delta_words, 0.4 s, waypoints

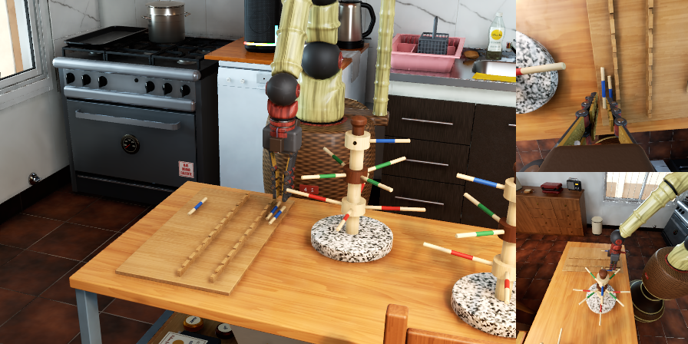R 63 716 1609, 0 100 1, -92 0 40, 17. Base. Camera 795, 0 38 92, 100 0 0

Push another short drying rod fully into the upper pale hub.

R left 3 down 20 near 2 tipnear 1 ccw 1 tipleft 1 B500500500
